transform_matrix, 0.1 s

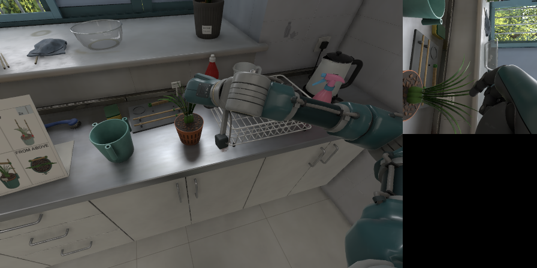R 558 -138 263, 69 -27 -67, 49 86 16, 44, tips 15 7 124, 15 87 125, 7 43 74, -10 40 66, -22 39 60. Base. Head -15 46. Camera 131 -25 578, 67 -18 -72, -26 -97 0
matrix: -0.534 0.492 0.687 0.558 0.438 0.857 -0.273 -0.138 -0.723 0.156 -0.673 0.263; gripper: 0.044; thumb: 0.015 0.007 0.124; index: 0.015 0.087 0.125; middle: 0.007 0.043 0.074; ring: -0.010 0.040 0.066; little: -0.022 0.039 0.060
base: 0.000 0.000 0.000
head: -0.260 0.806

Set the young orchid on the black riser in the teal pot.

matrix: -0.520 0.372 0.769 0.561 0.324 0.919 -0.225 -0.132 -0.790 0.132 -0.598 0.238; gripper: 0.043; middle: 0.007 0.044 0.073; ring: -0.010 0.040 0.065; little: -0.021 0.039 0.060
